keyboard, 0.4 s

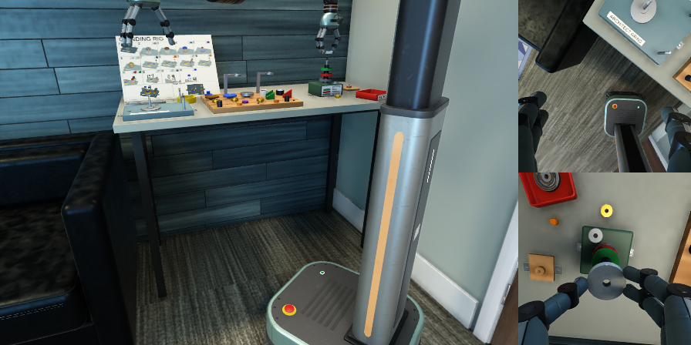R 307 75 1567, 0 100 0, -88 0 -47, 38, tips 0 -27 145, 12 29 147, -12 28 147. L -310 19 1005, 0 100 0, 62 0 79, 126, tips 0 75 145, 12 -74 147, -12 -74 147. Base. Camera 1124, 0 39 92, 100 1 0

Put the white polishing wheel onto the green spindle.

R> f2 x15
